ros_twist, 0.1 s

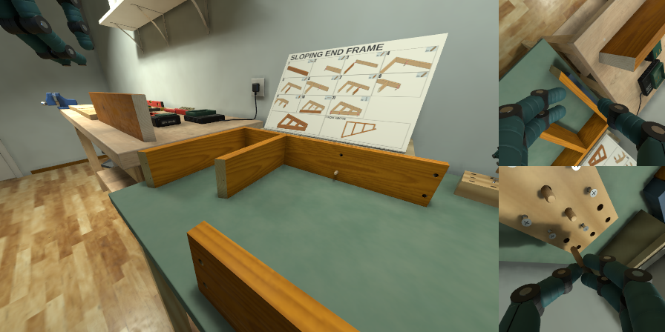R 549 -590 90, 54 41 -73, -7 89 45, 0, tips 0 -8 145, 12 9 147, -12 6 146. L 516 274 295, 53 1 -85, 85 10 52, 35, tips 0 27 145, 12 -26 146, -12 -26 147. Base. Head 0 25. Camera 199 0 234, 91 0 -42, 0 -100 0

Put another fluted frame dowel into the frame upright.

right_twist: {linear: {x: -0.049, y: 0.041, z: 0.093}, angular: {x: 0.00, y: 0.00, z: 0.00}}
right_gripper: {position: 0.000}
right_thumb: {thumb_x: 0.000, thumb_y: 0.000, thumb_z: 0.000}
right_index: {index_x: 0.000, index_y: 0.000, index_z: 0.000}
right_middle: {middle_x: 0.000, middle_y: 0.000, middle_z: 0.000}
left_twist: {linear: {x: 0.009, y: -0.070, z: -0.049}, angular: {x: -0.17, y: 0.17, z: 0.26}}
left_gripper: {position: 0.031}
left_thumb: {thumb_x: 0.000, thumb_y: -0.036, thumb_z: 0.007}
left_index: {index_x: 0.000, index_y: 0.049, index_z: 0.001}
left_middle: {middle_x: 0.000, middle_y: 0.041, middle_z: 0.001}
cmd_vel: {linear: {x: 0.000, y: 0.000}, angular: {z: 0.00}}
head: {pan: 0.00, tilt: 0.00}
